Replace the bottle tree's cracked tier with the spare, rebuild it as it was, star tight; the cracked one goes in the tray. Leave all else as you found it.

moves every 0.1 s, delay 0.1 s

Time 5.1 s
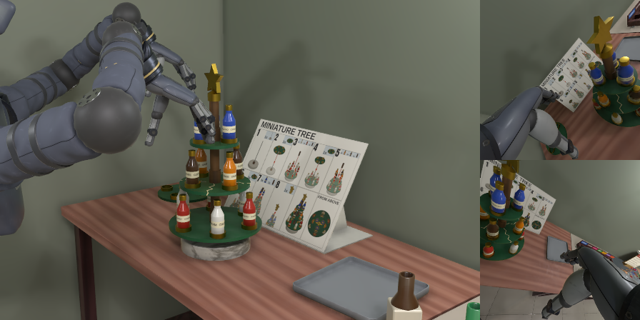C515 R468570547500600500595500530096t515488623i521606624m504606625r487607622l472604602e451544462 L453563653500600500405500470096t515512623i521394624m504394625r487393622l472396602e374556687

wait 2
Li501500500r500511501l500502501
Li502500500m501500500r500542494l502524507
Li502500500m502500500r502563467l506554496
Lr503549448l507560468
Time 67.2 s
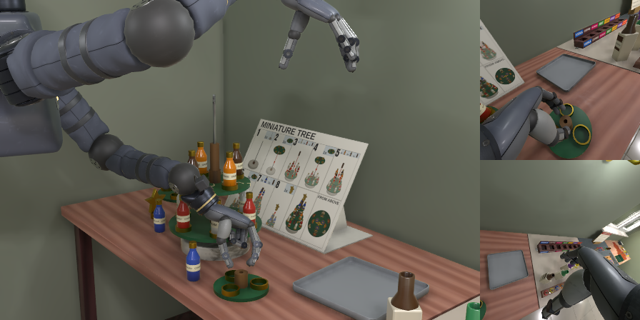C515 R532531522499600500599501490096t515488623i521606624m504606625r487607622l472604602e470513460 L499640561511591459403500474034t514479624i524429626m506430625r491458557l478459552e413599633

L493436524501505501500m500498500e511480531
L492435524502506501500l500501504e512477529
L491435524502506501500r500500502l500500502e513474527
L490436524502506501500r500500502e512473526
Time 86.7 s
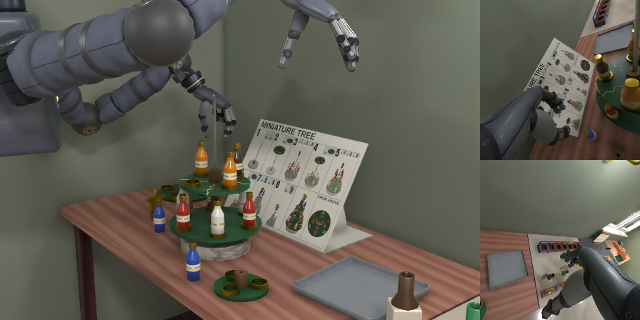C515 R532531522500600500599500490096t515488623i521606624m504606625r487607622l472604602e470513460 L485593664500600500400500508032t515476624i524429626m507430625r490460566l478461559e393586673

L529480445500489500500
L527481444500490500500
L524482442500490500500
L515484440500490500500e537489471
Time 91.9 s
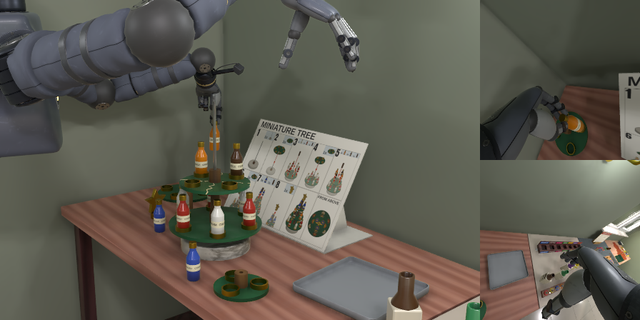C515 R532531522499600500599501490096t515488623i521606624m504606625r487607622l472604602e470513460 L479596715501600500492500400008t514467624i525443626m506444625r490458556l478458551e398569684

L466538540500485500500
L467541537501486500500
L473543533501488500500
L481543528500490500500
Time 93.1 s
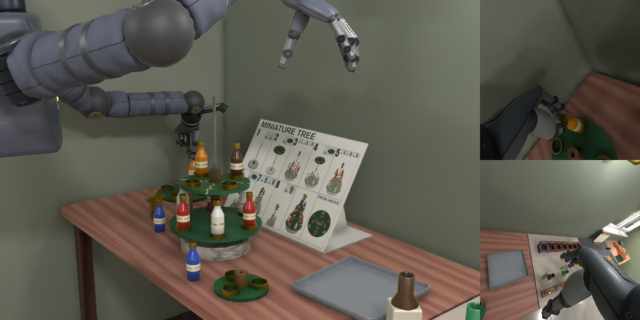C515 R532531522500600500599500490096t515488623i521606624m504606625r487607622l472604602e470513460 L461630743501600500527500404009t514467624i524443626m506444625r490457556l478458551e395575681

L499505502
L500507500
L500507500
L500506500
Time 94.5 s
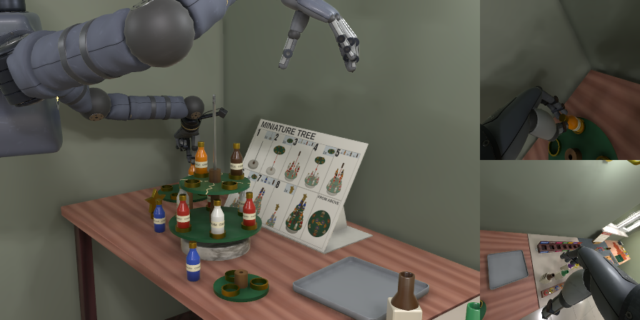C515 R532531522500600500599500490096t515488623i521606624m504606625r487607622l472604602e470513460 L461634743501600500527500404009t514468624i524443626m507444625r490457555l478458551e396576680

L500497501t500502500i500498500m500498500
L500490500t500503500i500497500m500496500
L501481497500501500500t500504500i500496500m500496500
L505473483500506500500t501509500i499488499m500489500r500501504l501502504
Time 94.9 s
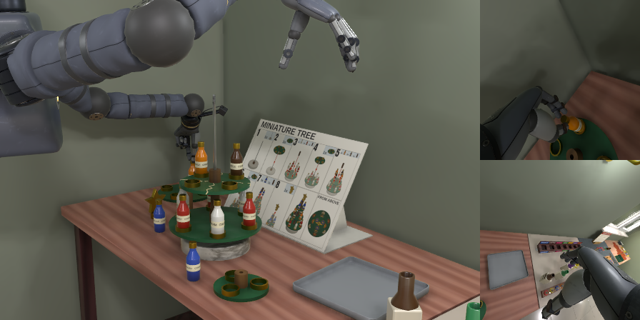C515 R532531522499600500599501490096t515488623i521606624m504606625r487607622l472604602e470513460 L461631743501600500526500404016t514471625i524440626m507440625r490457555l478458551e396576681

L510469467500511501500t501506500l500501503
L514471452500517501500i500493499r500502506l501502506e482501505
L517474444499521500500i500498500r500501503l500501503e484501504
L519478439499525500500r500500502l500500503e488502502
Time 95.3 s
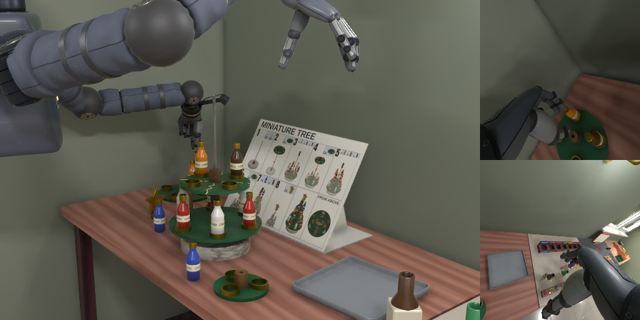C515 R532530522499600500599501490096t515488623i521606624m504606625r487607622l472604602e470513460 L465620731500600501512501401032t515477625i524429625m507431625r490459560l478460555e389576683

L519480439499527500500t500499500r500500502l500500502e493502501
L520481438499529501500e497501500
L520481438499531501500r500500502e501500500
L520480439499532500500r500500502l501500501e504500499
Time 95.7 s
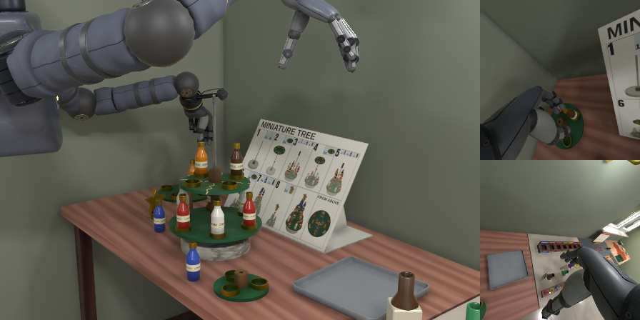C515 R532531522499600500599501490096t515488623i521606624m504606625r487607622l472604602e470513460 L474610702500600500468500405032t515477625i524429625m507430625r490459564l478461558e386576683

L520480439499532500500r500500502e508500498
L521480438499532500500l501500501e513499497
L520479439499532500500e517498496
L519478440499531500500e521497494
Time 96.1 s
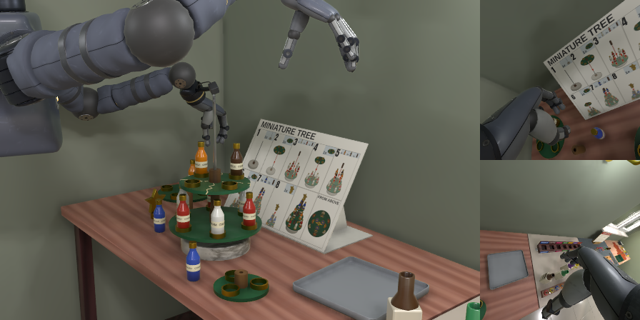C515 R532531522500600500599500490096t515488623i521606624m504606625r487607622l472604602e470513460 L482601675499600500428500431032t515477625i524429625m507430625r490459566l479461559e389576683

L519478440500529500500e526497492
L519477440500527500500
L519477441499525500500
L518479443499521499500
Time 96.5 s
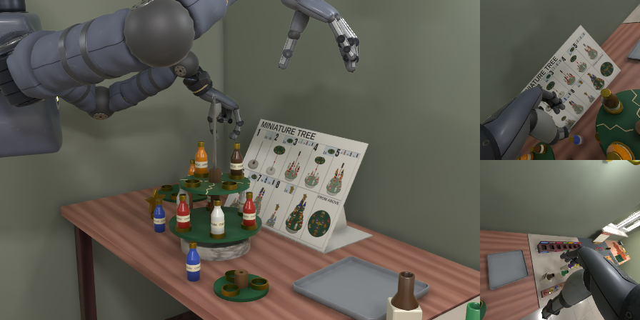C515 R532531522500600500599500490096t515488623i521606624m504606625r487607622l472604602e470513460 L490591650499600500406500467032t515477625i524429625m507430625r490459566l479461559e401575679

L516483448499517499500
L512490460499512500500
L508496474500507500500
L504500488500503500500
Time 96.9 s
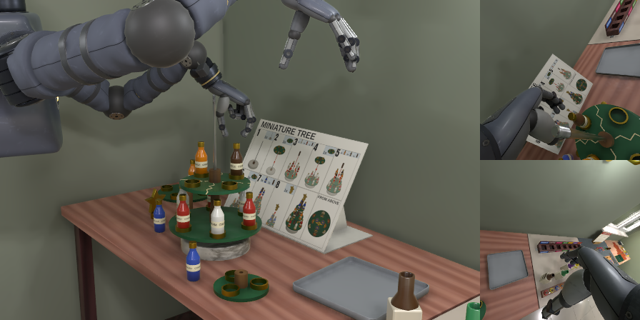C515 R532531522500600500599500490096t515488623i521606624m504606625r487607622l472604602e470513460 L496586629499600500401499489032t515477625i524429625m507430625r490459566l479461559e414573671

hold
hold
hold
L500505501t500495500i500504500m499504500
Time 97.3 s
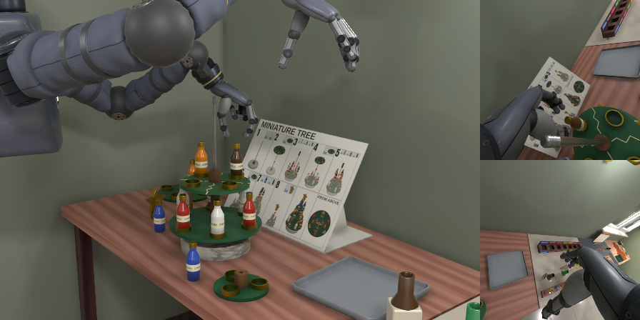C515 R532531522500600500599500490096t515488623i521606624m504606625r487607622l472604602e470513460 L497586628499600500400499491032t515477625i524429625m507430625r490459566l479461559e416573670

L501510501500500499500t500494500i500505500m499505500
L500513501t500494500i500505500m500505500
L500513501t500495500i500505500m500505500
L500510500t500495500i500505500m500505500
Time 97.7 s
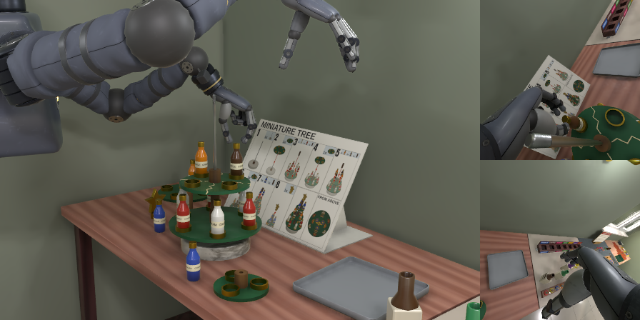C515 R532531522499600500599501490096t515488623i521606624m504606625r487607622l472604602e470513460 L497589628500600500400500491022t515471625i524434625m506435625r490459566l479461559e414575670

L500506500t500495500i500505500m500505500
Lt500495500i500505500m500505500
Lt500500499i500506500m500505500
Lt500495498i499502499m500501499
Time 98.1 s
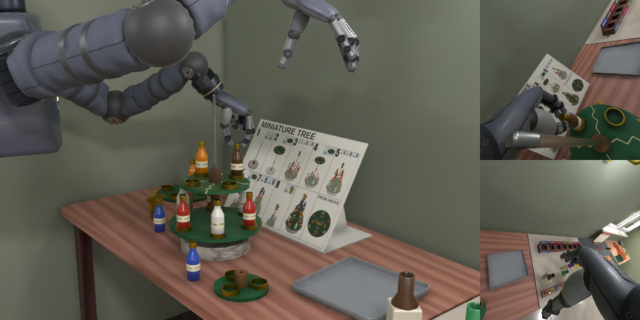C515 R532531522500600500599500490096t515488623i521606624m504606625r487607622l472604602e470513460 L497592628500600500400500491011t515467625i524440626m506441626r490459566l479461559e413576669

Lt501489497i499503498m500502498r500500498l500500498
Lt501484495i499504498m500503498r500500497
Li499506498m500505498r500500497l501500497
L499498500t501488496m500506497r500500497
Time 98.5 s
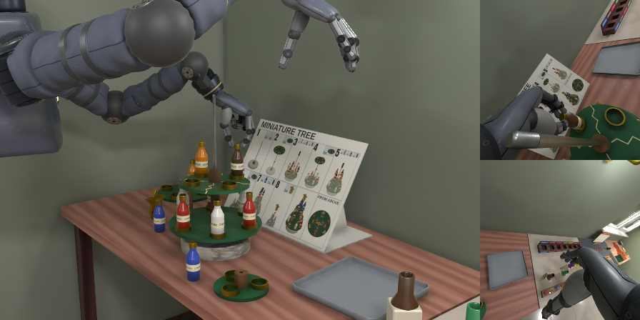C515 R532531522499600500599501490096t515488623i521606624m504606625r487607622l472604602e470513460 L497592628500600500400500491009t515464624i524439625m506441625r490459563l479461558e413576669

L499490500r500500497l501500498
L499482503500499500500r500500497l500500498
L493481517500494500500
L484487533500488500500i499507498r500499497l500500498e484493517
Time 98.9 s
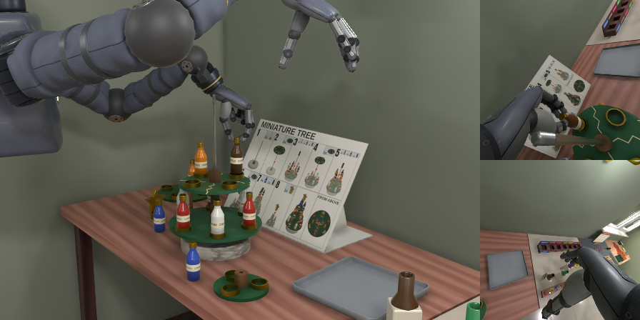C515 R532531522499600500599501490096t515488623i521606624m504606625r487607622l472604602e470513460 L497587629500600500401500489009t515464624i524439625m507441625r490460560l479460555e414575670

L476499547499481500500e472497522
L472509554499476500500r500499498l500499498
L471515555500473501500
L471518553501471501500m499506498r500499498l500499499
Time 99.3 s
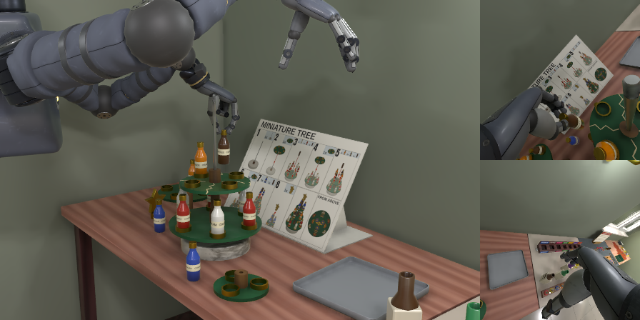C515 R532531522499600500599501490096t515488623i521606624m504606625r487607622l472604602e470513460 L487588650501600499408500460009t515465624i524440625m507441625r490459557l479460552e403574678

L472521549501469500500
L474522546500468500500
L474522545500468501500r499499499l500499499
L475522544500469501500
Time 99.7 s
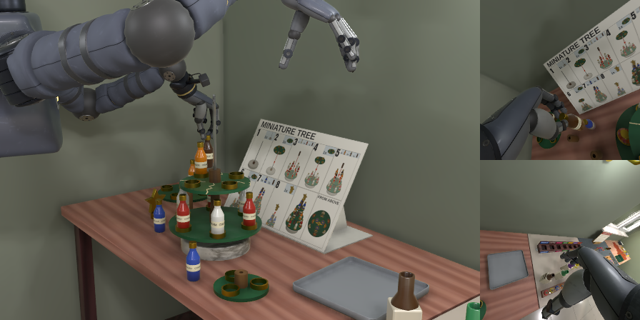C515 R532531522499600500599501490096t515488623i521606624m504606625r487607622l472604602e470513460 L476596668501600499431500427009t515464624i524440626m506441625r490458556l478459552e390577682

L475523543500469500500e483502502
L475523542501469500500e486502502
L475523542501469501500e489504500
L475524543500469501500e491505498
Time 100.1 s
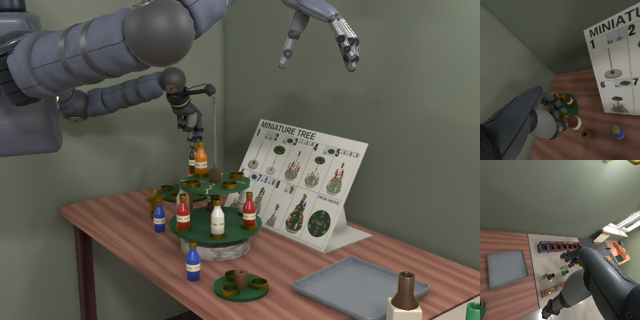C515 R532531522499600500599501490096t515488623i521606624m504606625r487607622l472604602e470513460 L464607690501600500477500403009t515464624i524440626m506441625r490457556l478458551e382578683

L474525545500468500500e492504498
L473526546500469500500
L471526548500470501500
L471525549501472501500
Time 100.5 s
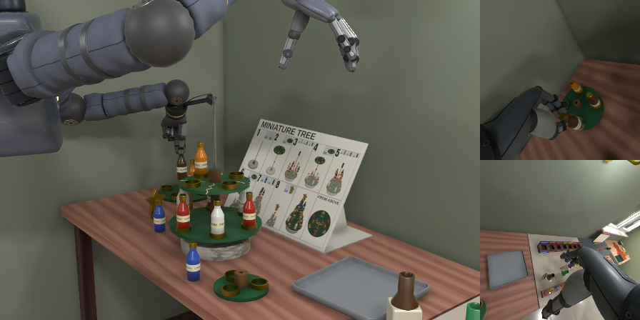C515 R532531522500600500599500490096t515488623i521606624m504606625r487607622l472604602e470513460 L453618709501600499523499403009t515464624i524440626m506441625r490457555l478458551e378580682

L472525547501476500500
L475522543501481500500t502488496i498508497
L481515533500487500500
L489509521500492500500
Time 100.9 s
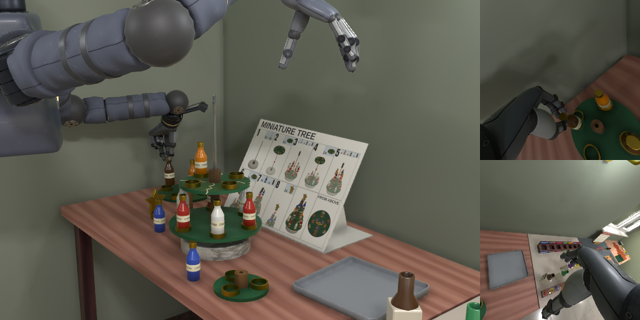C515 R532531522500600500599500490096t515488623i521606624m504606625r487607622l472604602e470513460 L441628729500600499554499416009t515465624i524440625m506442625r490457555l478458551e378581682

L495504510
hold
hold
hold
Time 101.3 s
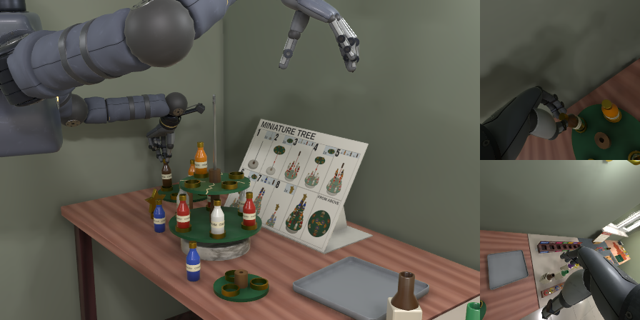C515 R532531522499600500599501490096t515488623i521606624m504606625r487607622l472604602e470513460 L439630733500600499558499419009t515465624i524440625m506442625r490457555l478458551e379581682

L501501498502500503500
L502502497502500505500
L503503498
L502505499501500501500
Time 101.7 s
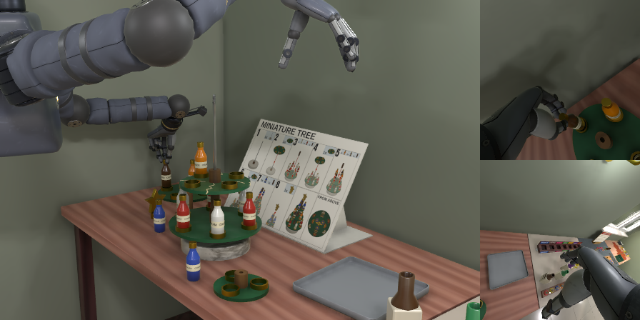C515 R532530522500600500599500490096t515488623i521606624m504606625r487607622l472604602e470513460 L439631732496600501558503419009t515465624i524440625m506442625r490457555l478458551e380581681

L500507499
L499507500
L499505500
L500503500
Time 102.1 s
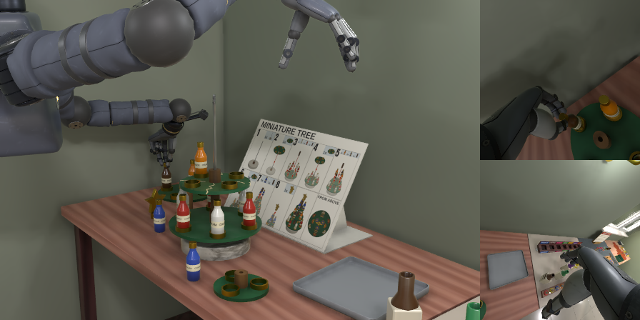C515 R532531522500600500599500490096t515488623i521606624m504606625r487607622l472604602e470513460 L440633732496600502558504419009t515465624i524440625m506442625r490457555l478458551e381582681

hold
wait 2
Lt501491497i499506498m500504498
L500500500t500497499i500502499m500501499
L500499500t500501500i500499500m500499500
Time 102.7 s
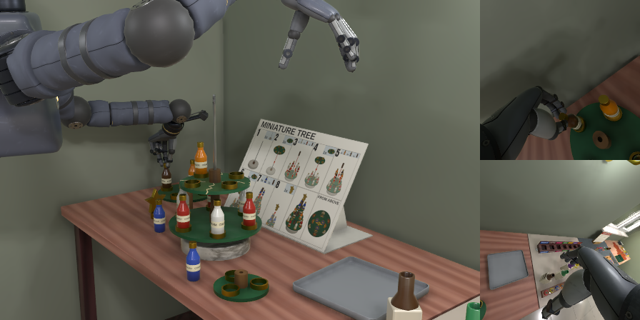C515 R532531522500600500599500490096t515488623i521606624m504606625r487607622l472604602e470513460 L440634732496600502558504419009t515465624i524440625m506442625r490457555l478458551e381582680

L500497500t500502500i500498500m500498500
L500490500t500503500i500497500m500497500e497494505
L500481498500501500500t500504500i500496500m500496500
L505472486500507500500t500509500i500492500m500491500r500502504l501502504
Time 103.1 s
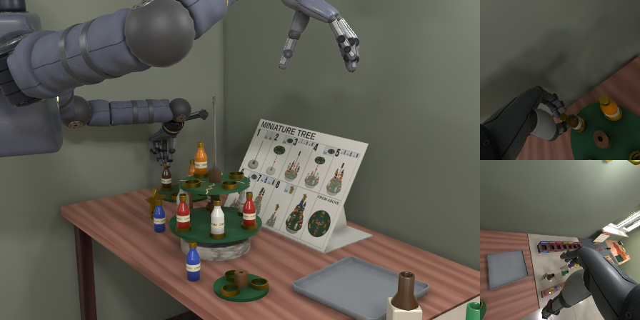C515 R532531522499600500599501490096t515488623i521606624m504606625r487607622l472604602e470513460 L440633732496600502558504419013t515467624i524438625m506440625r490457555l478458551e381581681

L511468471499515500500i499494500r500501503l500501503
L516469459499522500500r500502506l501502505
L518472452499526499500r500501504l500500503
L518476451499528499500l500500503
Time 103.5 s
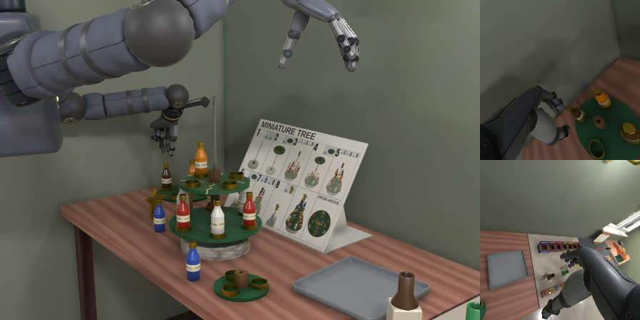C515 R532531522499600500599501490096t515488623i521606624m504606625r487607622l472604602e470513460 L444619721496600502541504409030t515476624i524430625m506431625r490459560l478460555e377579684

L518479453499530500500r500500502l500500502e493494504
L517482455499530500500r500500502e495493505
L516484456499530500500r500500502l501500501
L515485457499530500500r500500502l501500501
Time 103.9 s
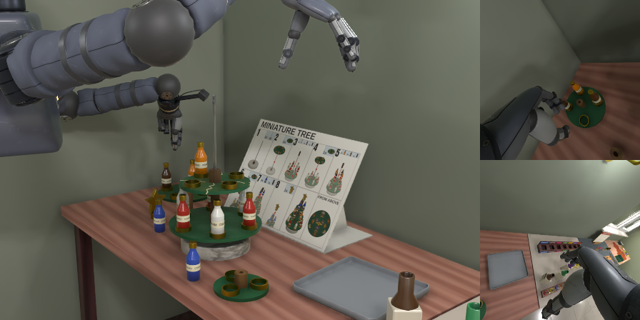C515 R532530522499600500599501490096t515488623i521606624m504606625r487607622l472604602e470513460 L451611703498600503504503400031t515476624i524430625m506430625r490460563l478460558e373577685

L515484458499530499500r500500502
L515485458498530499500
L515485459499530500500l500501501
L514485458499530500500
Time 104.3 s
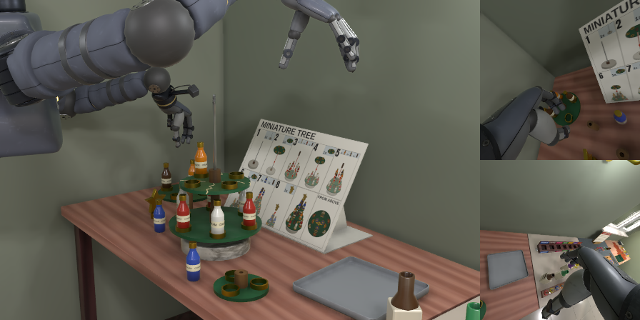C515 R532531522499600500599501490096t515488623i521606624m504606625r487607622l472604602e470513460 L458603682500600502455502411031t515476624i524430625m506430625r490460566l479460559e373576686

L514485457499530500500e509495502
L515484456498530500500
L516484454498530500500
L516482451499529500500
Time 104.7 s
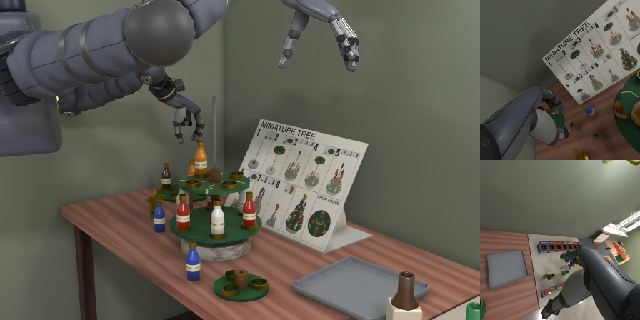C515 R532530522500600500599500490096t515488623i521606624m504606625r487607622l472604602e470513460 L463598666500600502424501435031t515476624i524430625m506430625r490460566l478461560e378574686

L517481449499528500500
L516481451499525500500
L514483455499521500500
L509489466499514500500
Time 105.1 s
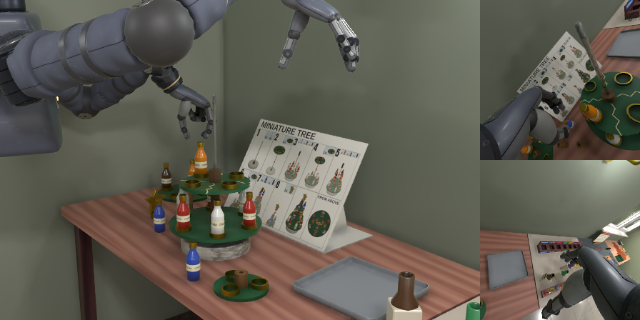C515 R532531522500600500599500490096t515488623i521606624m504606625r487607622l472604602e470513460 L471589642500600501403500476031t515476624i524430625m506430625r490460566l478461560e391575683

L504495478499508500500
L501498490
hold
L500500500500500500500
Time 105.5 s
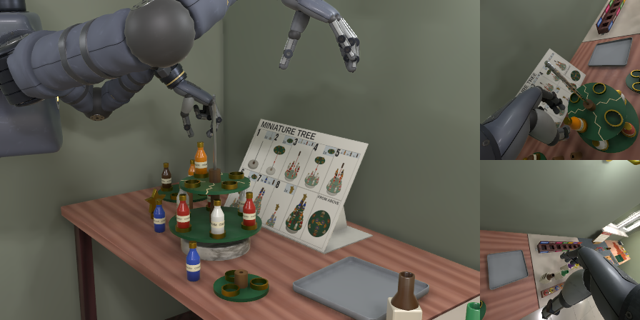C515 R532531522499600500599501490096t515488623i521606624m504606625r487607622l472604602e470513460 L474586632500600500400500491031t515476624i524430625m506430625r490460566l478461560e398576679

hold
L500501500t500496500i500504500m500503500
L500505501i500505500m500504500
L500510502t500496500i500505500
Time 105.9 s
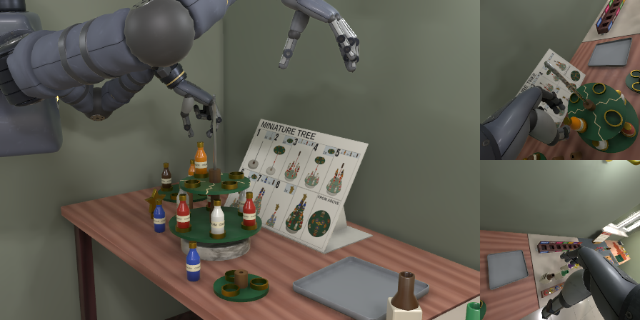C515 R532531522499600500599501490096t515488623i521606624m504606625r487607622l472604602e470513460 L474586631500600500400500491029t515475624i524431625m506431625r490460566l478461560e398576679

L500513502t500496500i500505500m500504500
L500513502i500505500m500504500
L500510501t500497500i500505500m500504500
L500506500t500497500i500505500m500504500
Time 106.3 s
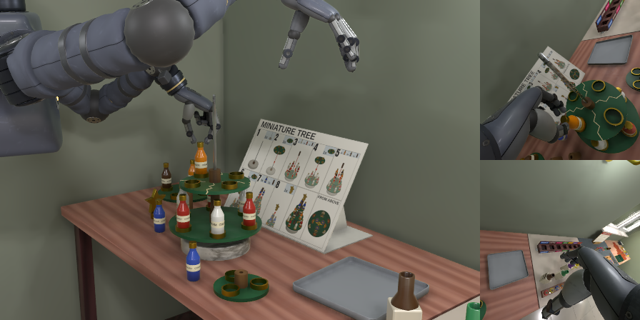C515 R532531522500600500599500490096t515488623i521606624m504606625r487607622l472604602e470513460 L474591632500600500400500491018t515470624i524438625m506436625r490460566l478461560e396578679

Lt500496500i500505500m500504500
Lt500496500i500505500m501504500
Lt500501500i500501500m501504500
Lt500495499i499502499m500501500
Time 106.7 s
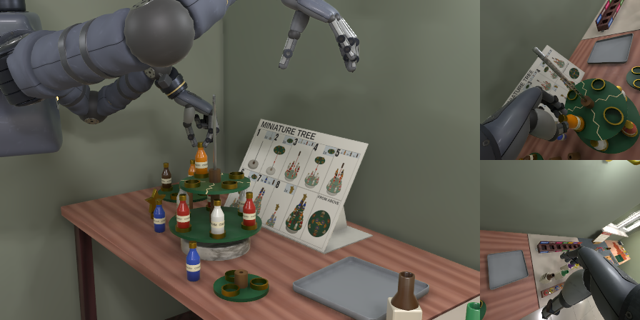C515 R532531522500600500599500490096t515488623i521606624m504606625r487607622l472604602e470513460 L474592632500600500400500491011t515468625i524443626m506441625r490460566l478461560e395578679

Lt501490497i499504498m499502498r500500497l501499498
Lt501489497
Lm500503498r500500497l501499497
Li499506498m500505498r500500497
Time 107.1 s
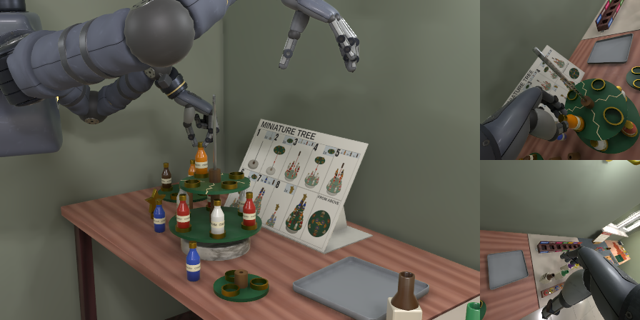C515 R532531522499600500599501490096t515488623i521606624m504606625r487607622l472604602e470513460 L474592632500600500400500491010t515467624i524443625m506441625r490460564l479461559e395578679

L499493500l501500498
L499484500t501490497r500500497l500500498
L497484512500495500500l500500498
L492491529500489500500t501489497r500499497l500500498
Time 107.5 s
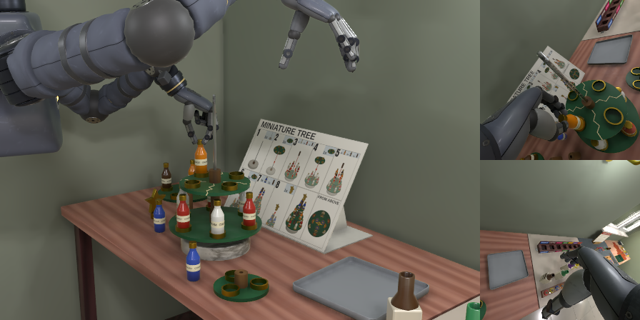C515 R532531522499600500599501490096t515488623i521606624m504606625r487607622l472604602e470513460 L474590632500600500400500491009t515467624i524444625m506441625r490460561l479460556e396577679

L487504544500481500500t501488497i499506498m500506498r500499497l500499498
L485515552500474500500t501487496l500499498e466496514
L485521553500470500500i498507498r500499498l500499498
L486523549500469500500t501488496
